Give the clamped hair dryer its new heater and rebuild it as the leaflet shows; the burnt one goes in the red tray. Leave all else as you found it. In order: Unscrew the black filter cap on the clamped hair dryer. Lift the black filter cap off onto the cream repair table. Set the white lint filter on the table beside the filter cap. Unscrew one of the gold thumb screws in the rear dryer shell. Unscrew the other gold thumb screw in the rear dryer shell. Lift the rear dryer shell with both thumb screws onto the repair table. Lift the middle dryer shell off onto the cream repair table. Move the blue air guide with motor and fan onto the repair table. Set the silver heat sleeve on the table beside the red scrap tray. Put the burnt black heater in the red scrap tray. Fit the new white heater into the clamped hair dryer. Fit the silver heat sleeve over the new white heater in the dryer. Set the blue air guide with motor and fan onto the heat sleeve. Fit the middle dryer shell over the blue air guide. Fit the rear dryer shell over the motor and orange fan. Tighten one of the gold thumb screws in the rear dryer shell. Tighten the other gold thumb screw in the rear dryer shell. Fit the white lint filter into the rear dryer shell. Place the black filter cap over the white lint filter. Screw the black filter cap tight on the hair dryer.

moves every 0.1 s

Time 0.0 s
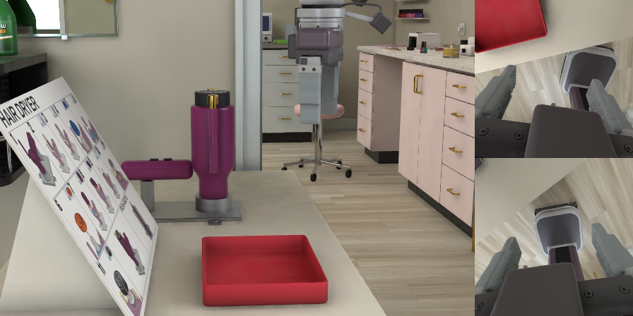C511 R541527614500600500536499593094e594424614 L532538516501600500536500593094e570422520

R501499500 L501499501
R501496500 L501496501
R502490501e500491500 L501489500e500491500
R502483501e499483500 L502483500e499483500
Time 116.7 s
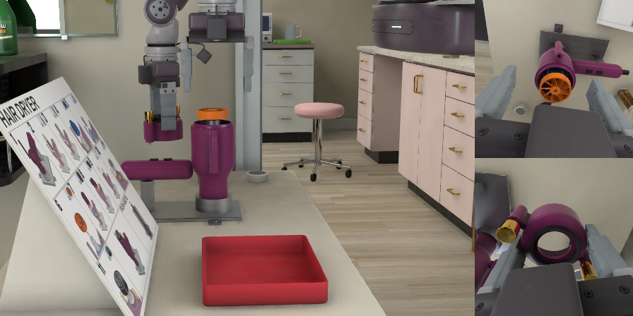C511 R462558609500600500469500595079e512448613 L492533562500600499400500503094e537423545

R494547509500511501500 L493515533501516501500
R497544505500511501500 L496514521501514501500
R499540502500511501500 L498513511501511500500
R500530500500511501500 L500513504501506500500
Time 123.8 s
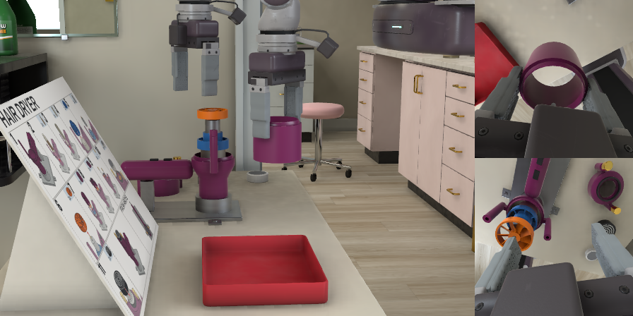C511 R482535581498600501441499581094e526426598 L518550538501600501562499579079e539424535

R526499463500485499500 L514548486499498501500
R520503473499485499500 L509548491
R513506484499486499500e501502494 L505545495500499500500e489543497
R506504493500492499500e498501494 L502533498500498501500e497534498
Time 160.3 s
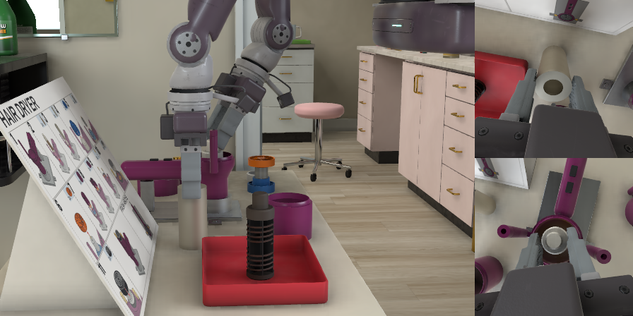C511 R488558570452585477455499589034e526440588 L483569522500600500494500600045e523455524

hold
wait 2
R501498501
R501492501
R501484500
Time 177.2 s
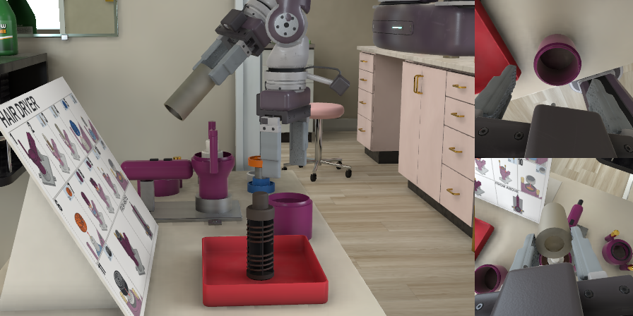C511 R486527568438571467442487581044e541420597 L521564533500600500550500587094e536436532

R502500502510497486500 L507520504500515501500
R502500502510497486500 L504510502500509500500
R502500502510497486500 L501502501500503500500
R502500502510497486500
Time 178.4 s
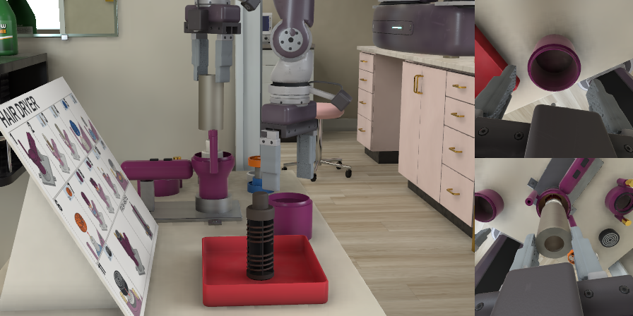C511 R489529570499600500425500566044e533421593 L522568534500600500559500581094e534441533

R502510501
R502507501
hold
hold
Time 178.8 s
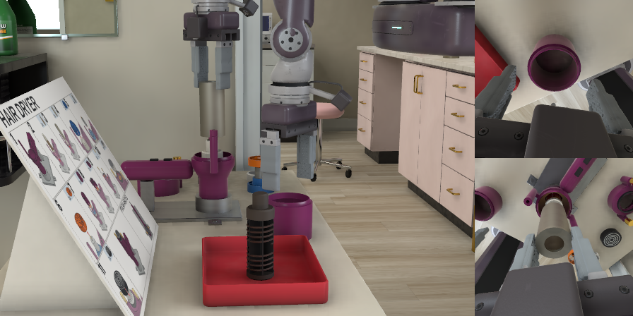C511 R489532571500600500425500566044e531423592 L522568534500600500559500581094e534441533

hold
R499506500
R499512501
R499516501
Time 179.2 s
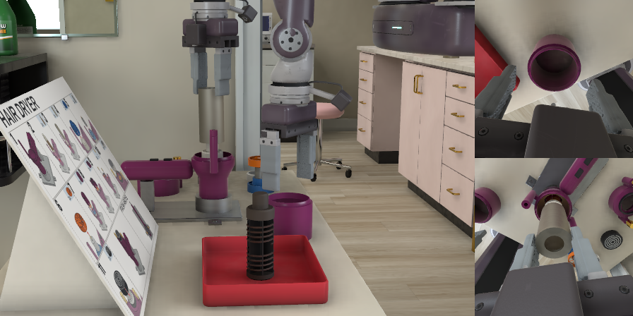C511 R488536571501600500425500566044e530426592 L522568534500600500559500581094e534441533

R500518500
R502520500
R502522501
R501524501
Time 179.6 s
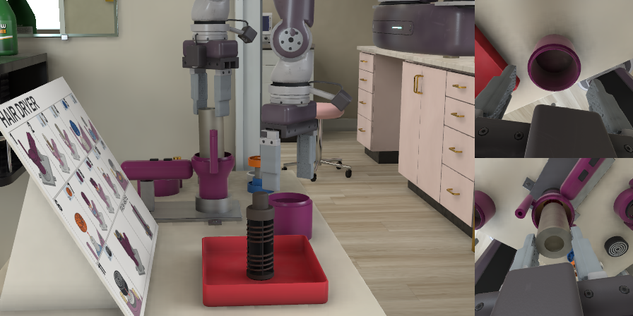C511 R488545571501600500425500566044e527432590 L522568534500600500559500581094e534441533

R501524501
R501525500
R502524500
R502518501
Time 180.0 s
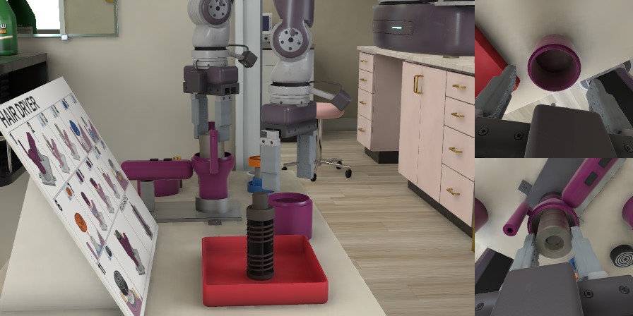C511 R489556571501600500425500566044e524440588 L522568534500600500559500581094e534441533

R501513501
R501509501
R501508500
R501508500
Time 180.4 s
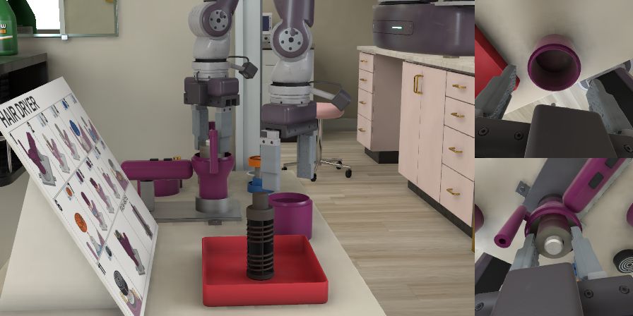C511 R489561571501600500425500566044e522444588 L522568534500600500559500581094e534441533

R501507501
R501503501
hold
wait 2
R502502501
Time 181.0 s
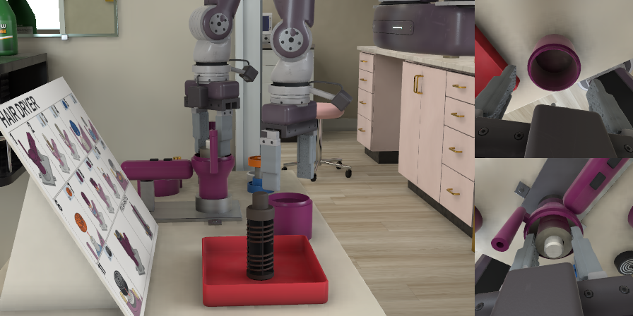C511 R489562571500600500425500566044e522446588 L522568534500600500559500581094e534441533

R503501502
R504501502
hold
hold
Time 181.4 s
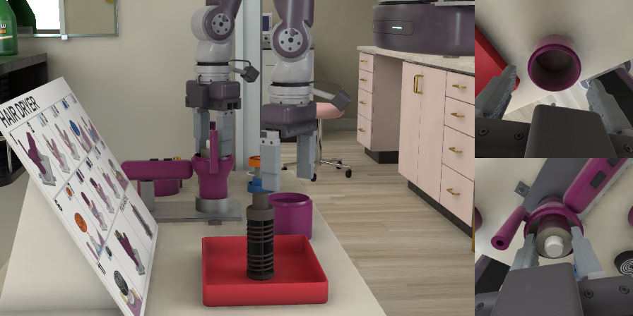C511 R489562571499600500425500566044e522445588 L522568534500600500559500581094e534441533

hold
hold
R501501501
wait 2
R502501501500500500500
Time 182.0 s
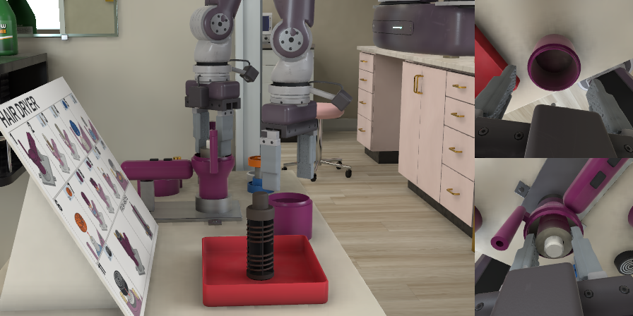C511 R489562571500600500425500566044e522445588 L522568534500600500559500581094e534441533

hold
hold
R501500501500500499516
hold
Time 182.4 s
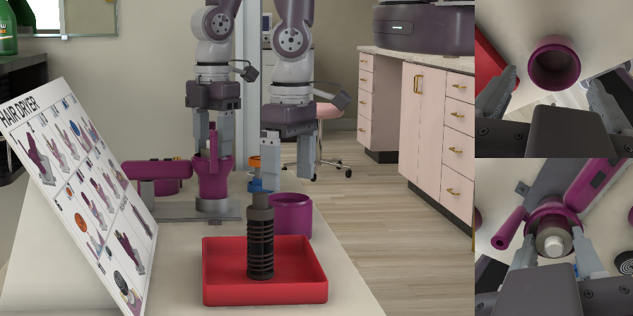C511 R489562571500600500425500566047e522445588 L522568534500600500559500581094e534441533

hold
hold
hold
hold
R501490500500500500512
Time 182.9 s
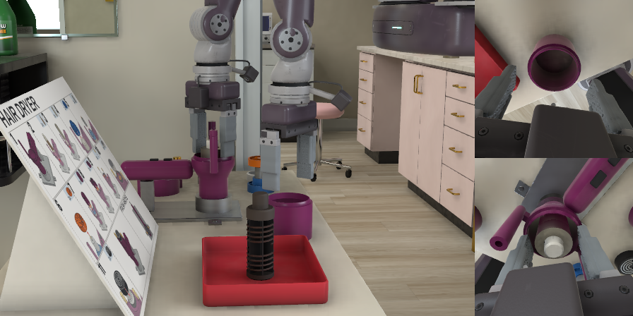C511 R489562571500600500425501566060e522446588 L522568534500600500559500581094e534441533

R501480500
R501470500
R501464501
R502468502
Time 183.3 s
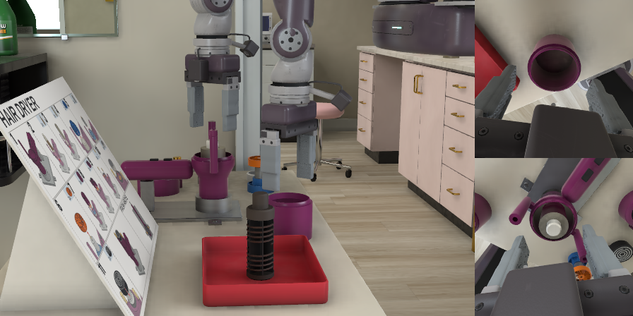C511 R489550571500600500425500566072e525436589 L522568534500600500559500581094e534441533

R504478505500501500500
R509488514
R514497524500502500500
R520504533
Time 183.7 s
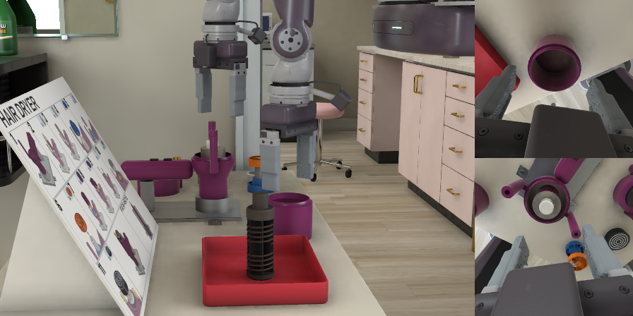C511 R493545579500600499426500568072e528429593 L522568534500600500559500581094e534441533

R524510540501502500500
R525515542501502500500
R525518541
R524521541500502500500
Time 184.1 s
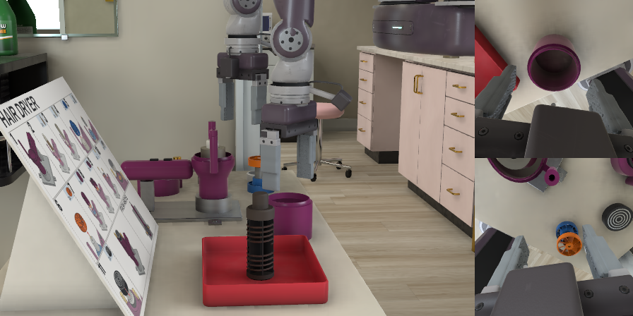C511 R504552597500600499428500569072e528428602 L522568534500600500559500581094e534441533

R523524539
R521526535501502500500
R518526529501502500500
R512522518
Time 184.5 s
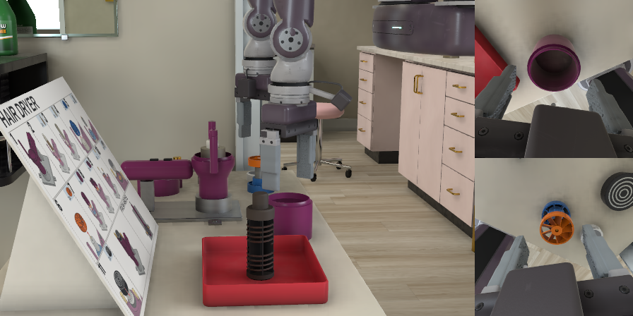C511 R512563611500600500430500571072e524436612 L522568534500600500559500581094e534441533

R506517509500502500500
R503509503
R501502501
hold
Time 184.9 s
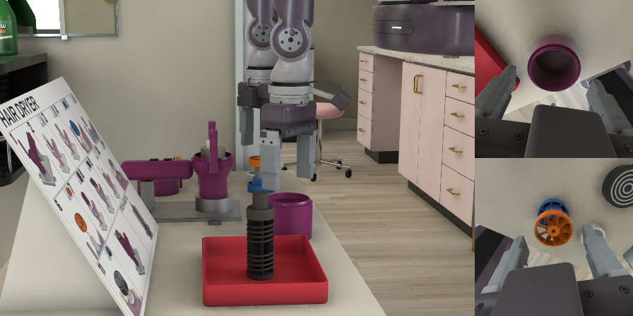C511 R513567612500600500431500573072e523440613 L522568534500600500559500581094e534441533

hold
R501508500
R502517500
R501524499 L501500500
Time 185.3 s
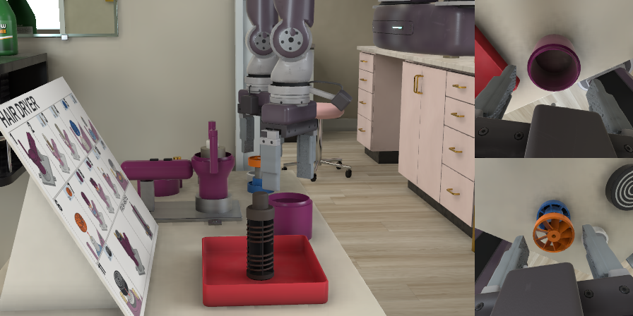C511 R513572612500600500431500573072e522444613 L522568534500600500559500581094e534441533

R501529499e489529499
R501531500e485531499
R501531500500500501500
R501525500
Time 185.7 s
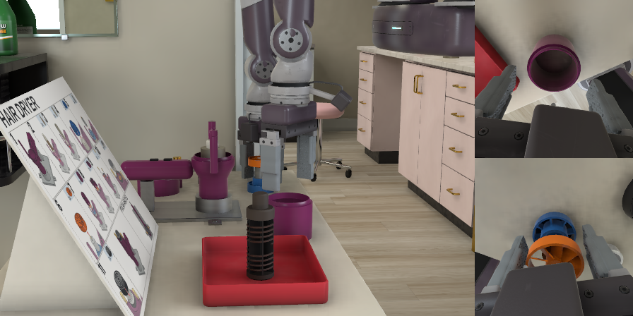C511 R513586612500600500431500572072e517457612 L522568534500600500559500581094e534442533

R501516500
R501507500
hold
hold
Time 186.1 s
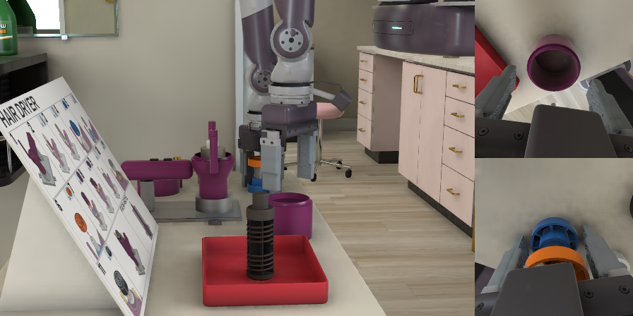C511 R513589612499600500431500572072e516462612 L522568534500600500559500581094e534442533

R501499500500500500479
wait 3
R501500500500500500491
hold
hold
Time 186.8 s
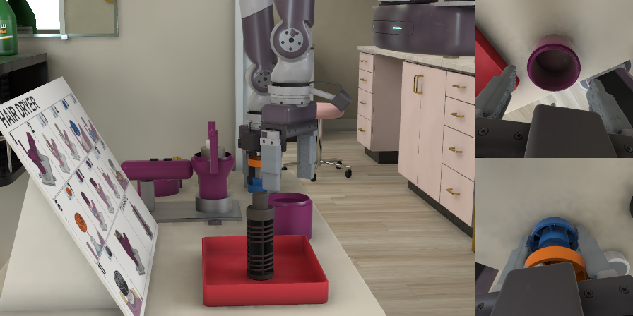C511 R513589612500600500431500572057e516462612 L522568534500600500559500581094e534442533

R501491500
R500481500500499500500
R499469498
R499459496500499500500
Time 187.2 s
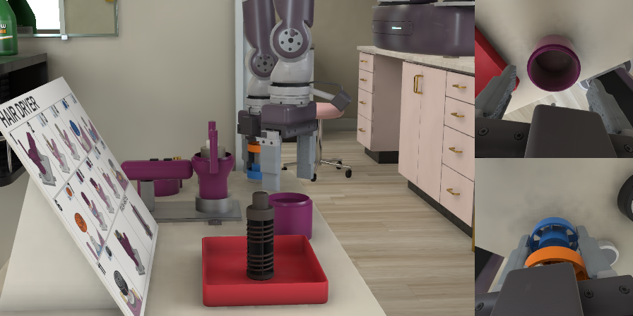C511 R513579612499600500430500572057e518454612 L522568534500600500559500581094e534442533

R497455492500498500500
R494454488
R491455483500499499500
R488457478500498499500
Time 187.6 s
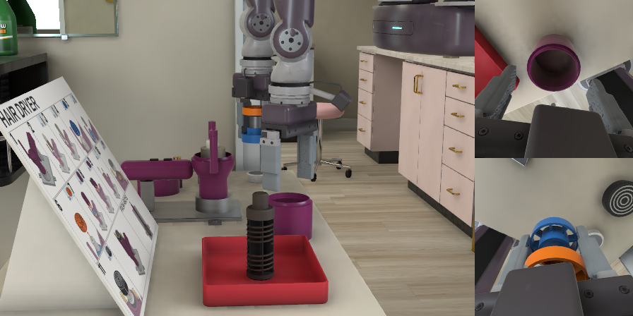C511 R509559606499600500429500570057e524436609 L522568534500600500559500581094e534442533

R484461472
R482467467500499500500
R480473463499498500500
R478479461499498500500
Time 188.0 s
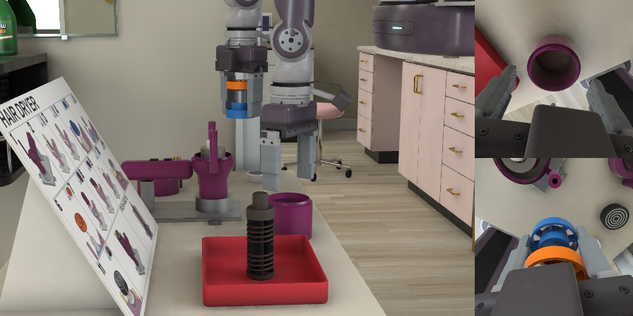C511 R501546591500600500427500568057e529426602 L522568534500600500559500581094e534442533

R476485459
R476491458499498500500
R479497463
R484502470
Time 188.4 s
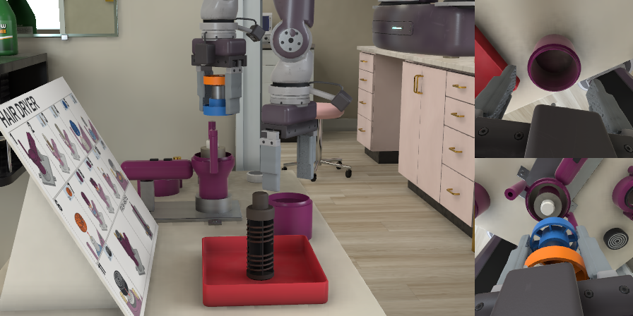C511 R491544574500600500426500567057e528429593 L522568534500600500559500581094e534442533

R490508481499499501500
R496512492
R499514498500499500500
R500514500
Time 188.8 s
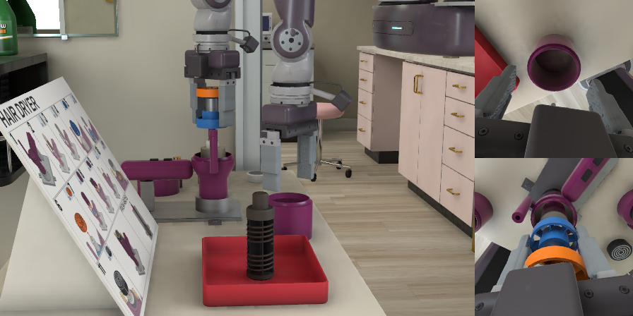C511 R489549571500600500425500566057e526435589 L522568534500600500559500581094e534441533

R501508500
R501501500
hold
hold
R501499501
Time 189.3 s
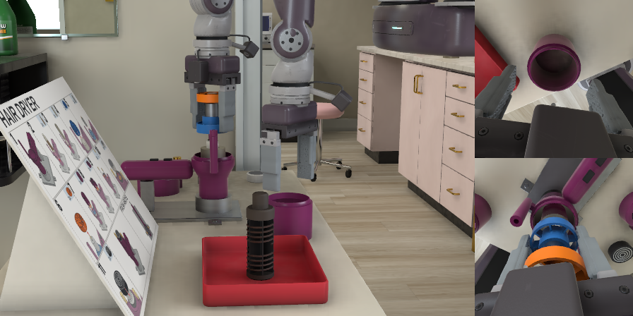C511 R489551571500600500425500566057e525436589 L522568534500600500559500581094e535442533

hold
hold
R501499501
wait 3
R501504501 L500505501
R501510501e497504500 L500513501e500514501
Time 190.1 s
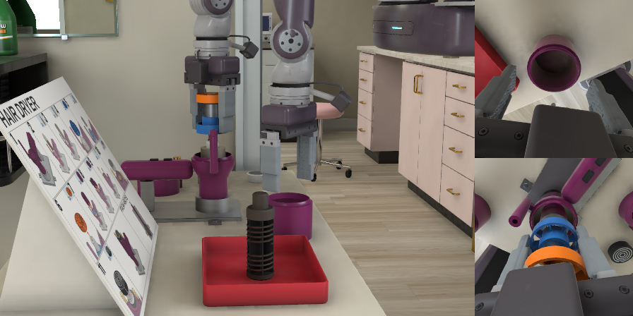C511 R489551571500600500425500566057e525437589 L522568534500600500559500581094e534443533

R501512501e495505499 L500519501e502521501
R500509500e495504499 L501522501e502523501
R501507500e496503499 L502519500e500520501
R501507500e497503499 L501513500499500501500e499514501
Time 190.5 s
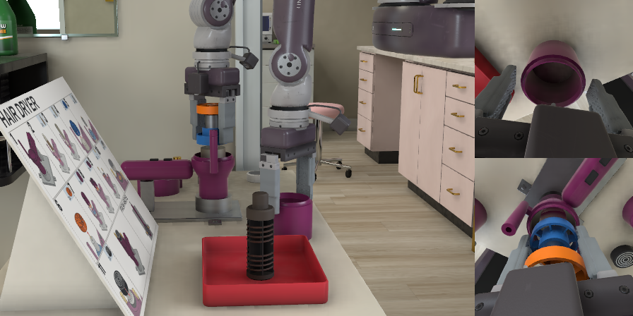C511 R489556571500600500425500566057e523440588 L522577534500600500559500581094e534452533

R501507500 L501506500e499507501
R501506500 Le499502501
hold
hold
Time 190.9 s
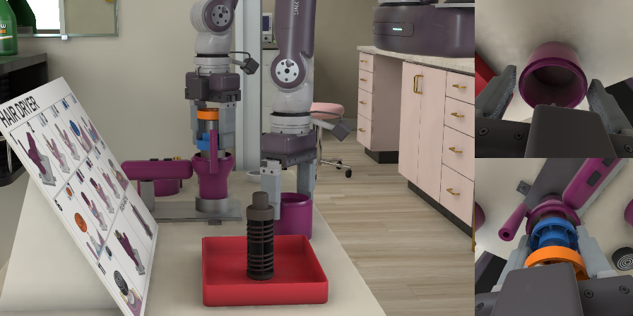C511 R489558571499600500425500566057e522442587 L522580534500600499559501581094e534453533

hold
R501503501500500500500
hold
R501502501500500500515 L501500501500500500479
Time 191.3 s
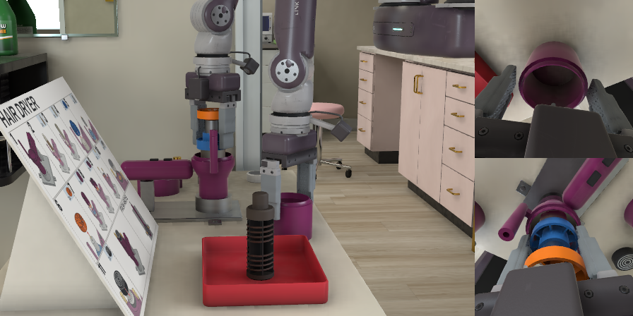C511 R489558571499600500425500566059e522442587 L522580534499600499559501581093e534453533

L500500501
R500499500
hold
R502498500 L502499500
